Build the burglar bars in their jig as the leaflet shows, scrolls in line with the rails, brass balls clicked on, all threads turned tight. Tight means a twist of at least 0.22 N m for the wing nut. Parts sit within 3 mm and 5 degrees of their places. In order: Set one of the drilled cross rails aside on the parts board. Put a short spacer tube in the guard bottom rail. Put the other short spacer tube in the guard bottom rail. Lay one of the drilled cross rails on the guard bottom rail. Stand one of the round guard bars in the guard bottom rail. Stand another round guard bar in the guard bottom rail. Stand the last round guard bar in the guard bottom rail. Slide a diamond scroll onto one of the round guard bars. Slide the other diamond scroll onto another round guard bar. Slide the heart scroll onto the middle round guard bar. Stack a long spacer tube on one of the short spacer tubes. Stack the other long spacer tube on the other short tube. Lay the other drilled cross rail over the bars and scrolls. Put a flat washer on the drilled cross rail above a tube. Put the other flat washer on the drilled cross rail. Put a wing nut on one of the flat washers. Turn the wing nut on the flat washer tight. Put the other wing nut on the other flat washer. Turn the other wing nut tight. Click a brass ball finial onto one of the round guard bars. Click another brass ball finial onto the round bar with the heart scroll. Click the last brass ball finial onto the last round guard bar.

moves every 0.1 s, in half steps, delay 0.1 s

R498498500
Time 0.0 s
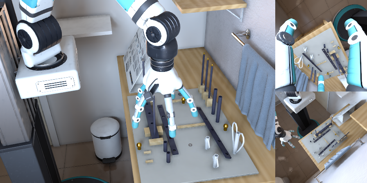C534 R512631417500600500478500598158t500410647i585472647m553573647r447573647l415472647e442511464

Ri502499499l498499499
Ri510497495l490497495
Ri519494489l481494489
Ri519494489l481494489
Ri516495489l484495489
Ri512496490l488496490
hold
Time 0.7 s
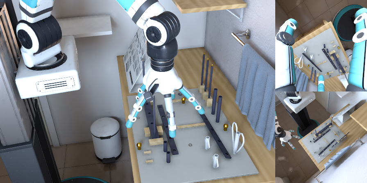C534 R512631417500600500478500598158t500410647i606465635m553573647r447573647l394465635e442511464

hold
R498500502500502500500
R500504504500510500500t500504500m498497500r502497500
R504510508500518500500t500507500m496494500r504494500
R510520516500522500500t500510500m494492500r506492500
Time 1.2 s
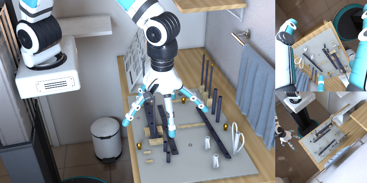C534 R512632417500600500483500599158t500412647i612463629m552571647r448571647l388463629e443511464

R515530522500522500500t500511500m494491500r506491500
R519540528500522500500t500509500m494491500r506491500
R523544531500522500500t500507500m494491500r506491500
R525546533500522498500t500505500m493491500r507491500
R523546535500520498500t500505500m493491500r507491500
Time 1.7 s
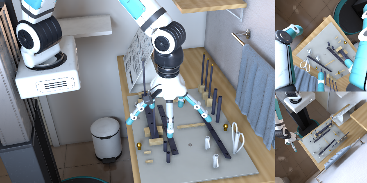C534 R518642424499600500505500600129t500426647i613463629m542558647r458558647l387463629e450515463

R523544535500520500500t500506500m493491500r507491500
R523544533500518500500t500507500m493491500r507491500
R523544533500518498500t500508500m493491500r507491500
R523542533500518498500t500508500m493491500r507491500
R525542535500516498500t500509500m493490500r507490500
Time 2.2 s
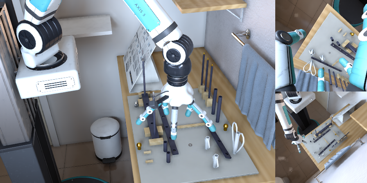C534 R525655434500600500523500597100t500436647i613463629m532545647r468545647l387463629e460520463

R525542535500516500500t500509500m493490497r507490497
R523542535500518500500t500509500m493490493r507490493
R525542535500516498500t500509499m493490489r507490489
R525542535500516498500t500510499m494491488r506491488
R525542535502516500500t500511496m497496494r503496494
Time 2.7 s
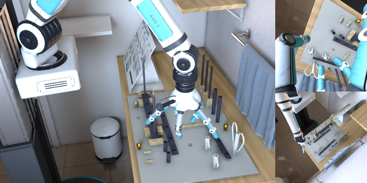C534 R532667444500600500538500592066t500450647i613463629m522530639r478530639l387463629e471527465

R527540537502516500500t500511493m497497496r503497496
R525540537500518500500t500511490m498497498r502497498
R525540537500518498500t500510489
R525540537500516498500t500505494m499498499r501498499
R527538537500516500500t500503496
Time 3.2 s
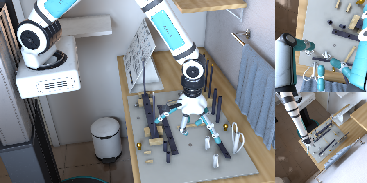C534 R540679454500600500553500585046t500467635i613463629m518524633r482524633l387463629e480536469

R527538537500516500500t500502499
R527538537500518498500t500503499
R527538537500518498500i500500501m498497499r502497499l500500501
R527536537500518498500t500499500m499500500r501500500
R527536539500518500500t500499500m499499500r501499500
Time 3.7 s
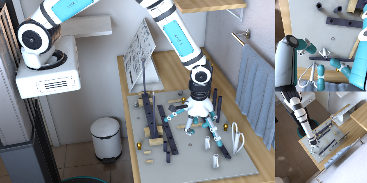C534 R548690465500600500567500575042t500470633i613463629m517523632r483523632l387463629e489547474

R529536539502518500500t500504497i496501503m498497498r502497498l504501504
R529536539502518498500t500499500i499500500m501501501r499501501l501500500
R529536539500518498500t500499500m501500500r499500500
R529534539500518500500t500499501i503499498m502502501r498502501l498500498
R529534541500520500500t500501501l498500498
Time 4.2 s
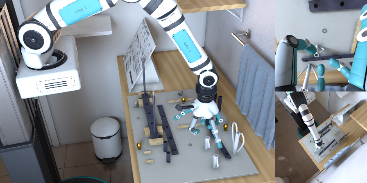C534 R557701476500600500579500562042t500469632i611464630m517523632r483523632l391464632e495558480

R529534541500522498500
R529532541500522498500
R529530541500522498500l498499498
R529530541502524500500
R529530539502526500500
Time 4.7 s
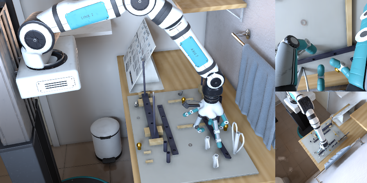C534 R565710488500600500590500543043t500471633i613463629m517523632r483523632l392465634e499571486

R527526535500526498500l496499496
R521520529500524498500
R515512522500522500500
R508506512500518500500l495498495
R502502504502510498500
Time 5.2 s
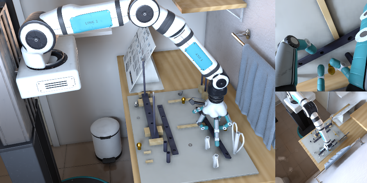C534 R571717496499600500598501521043t500471633i613463629m517524632r483523632l392465634e501581490

hold
R498498498500500500500l498499498
Rl498499498
hold
Rl496499496
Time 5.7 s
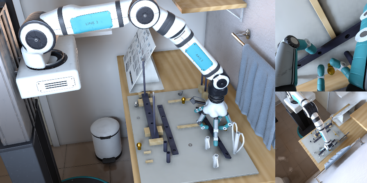C534 R572717496500600500598500519043t500471633i613463629m517523632r483523632l391464633e501581490

hold
hold
hold
hold
R498496498
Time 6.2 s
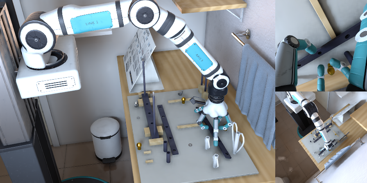C534 R572717496500600500598500519043t500471633i613463629m517524632r483523632l391465633e501581490

hold
R498496498
hold
hold
R498514500
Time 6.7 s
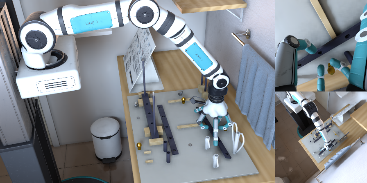C534 R572717496500600500598500519043t500471633i613463629m517524632r483523632l391465633e501580490

R500528500
R504524500
R510508500
R510500502
R508496502
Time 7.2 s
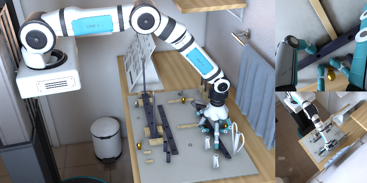C534 R573721496500600500598500519043t500470633i613463629m517524632r483523632l391465633e501586490

R498498500
R488498496
hold
hold
hold
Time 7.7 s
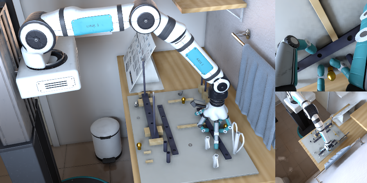C534 R573721496500600500598500519043t500471633i613463629m517524632r483523632l391465633e501585490

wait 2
R494504498500502500500t500505499m498498500r502498500
R492508498t500506499m497496500r503496500
R496506498500502498500t500506500
Rt500504500m497496500r503496500
Rt500504500m497496500r503496500
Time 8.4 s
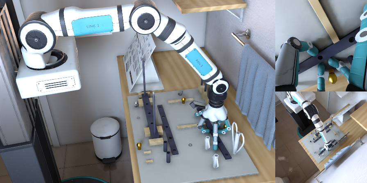C534 R572722496501600500599499517032t500477632i613463629m515520632r485520632l391465633e501585490

Rt500504500m497496500r503496500
R498498500t500498500m497496500r503496500
Rm497496500r503496500
Rt500503498i498501501m499498498r502498498l497499497
Rt500508496i495502504m497496496r503496496l500500499
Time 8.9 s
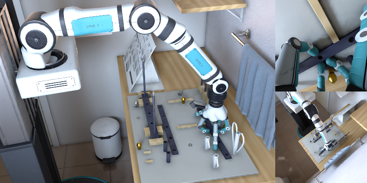C534 R572722496501600500598499517024t500478632i612464630m511516632r489516632l391465633e501585490

Rt500511494i494502505m496495494r504494494l503501503
Ri494502505m496494495l505502504
Rt500509495i494502505m496492495l506502505
Ri494502505r503492495l507502505
Ri494502505
Rt500509494i494502505m497492495l506502505
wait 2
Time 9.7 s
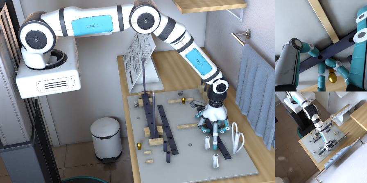C534 R572722496500600500598500517023t500479633i606466635m510516632r490516632l394466636e501585491

hold
Ri494502505m498492495l506502504
R498490498
R498464494
R494436486t500510493r502493495l506502504
R485414466l507502504
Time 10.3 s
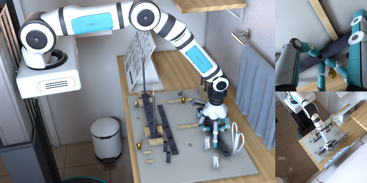C534 R571715495501600500598500517022t500479633i600467640m509516632r491516632l400468640e501578490

R473410445
R458428429
R446456427t500511492m499493496r501493497l504501502
R437484446500500502500l504501502
R435502480
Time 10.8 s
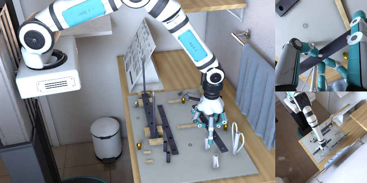C534 R559701479501600500599499517022t500479633i600468640m509516632r491516632l407470644e495558481

R439516528t500511491r500493496l503501501
R448522567
R462524591
R473522601
R479522603
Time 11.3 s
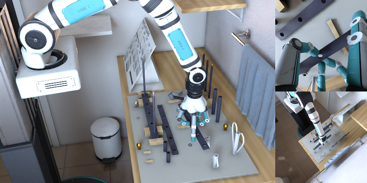C534 R547707496500600500598500517022t500479633i600468640m509516632r491516632l411471645e494557491

R485526600
R488532596m500492496
R490536580
R495540548
R499534520
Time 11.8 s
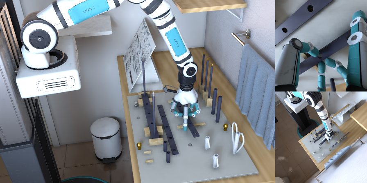C534 R544717520500600499598500517022t500479633i600468640m509516632r491516632l411471645e495566506

R498516504
hold
R498500498
Rm501492496r499492496
R498502498t500507495m500495497r500495497
R498504498t500501500m500499500r500499500
Rt500499500m500501500r500501500
R498502496m501501500r499501500
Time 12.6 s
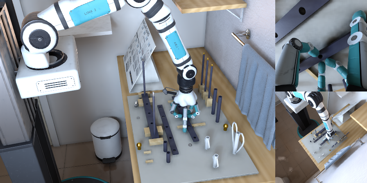C534 R544720521500600500598500517023t500479632i600468640m509516632r490516632l410471644e495568507

R498494496t500498500m501501500r499501500
R494476498t500498500m501501500r499501500
R482460498t500495500i502499499m503504500r497504500l497499499
R462452501t500493500i506498495m506507500r494506500l489496494
R452456501i508497493m506506500r494506500l487496492
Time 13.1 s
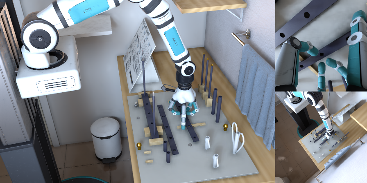C534 R540713521500600500598500517032t500474632i601467639m512520632r488520632l407470643e493560507

R456468501i507498494l487496492
R468484501i507498494m503502500l488496491
R484494500i505499496l491497493
R496498498i511496490r499500500l493498494
hold
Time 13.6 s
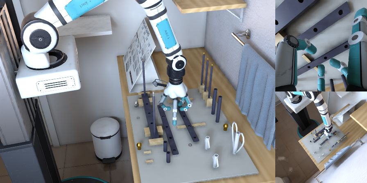C534 R533709521500600500598500517043t500470632i605466636m517524632r483524632l390464632e490554507

Ri509497492l497499497
Rt500502501i504499497m500500501r500500501l500500501
Rt500512506i488505510m499498508r502499508l514506511
Rt500530508i455518525m498498517r503499517l547519526
Rt500544502i432526526m498498520r503500520l567528526
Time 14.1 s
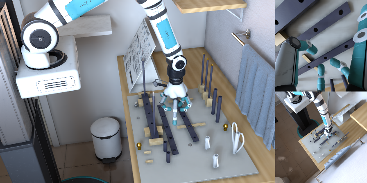C534 R533709521500600500598500517036t500481638i600468640m517524640r483524641l400469640e490554507

Rt500542493i426528516m497497515r504498515l573529515
hold
Rl529511498
Ri488504498m497497499r503497499
Rt500496503i491501494m497495494r503495494l508501494
